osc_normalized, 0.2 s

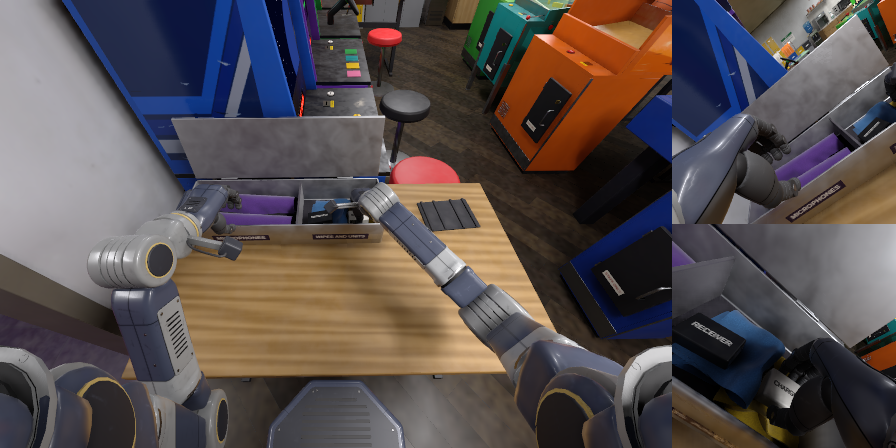R 608 -64 41, 8 1 -100, 99 10 8, 35, tips 14 19 124, 21 70 126, 3 70 125, -13 70 122, -28 67 110. L 458 219 223, 42 -4 -91, -90 8 -42, 32, tips 15 -23 125, 21 -71 125, 4 -70 125, -12 -70 122, -27 -73 109. Base. Head 0 52. Camera 109 0 644, 61 0 -79, 0 -100 0

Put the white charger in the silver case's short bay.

[0.001, 0.003, -0.014, -0.001, 0.008, 0.000, 0.57, 0.000, 0.000, 0.000, 0.000, 0.000, 0.000, 0.000, 0.000, 0.000, 0.000, 0.000, 0.000, 0.000, 0.000, 0.000, 0.000, 0.000, 0.000, 0.000, 0.000, 0.000, 0.33, 0.000, 0.000, 0.000, 0.000, 0.000, 0.000, 0.000, 0.000, 0.000, 0.000, 0.000, 0.000, 0.000, 0.000, 0.000, 0.000, 0.000, 0.000, 0.000, 0.000]
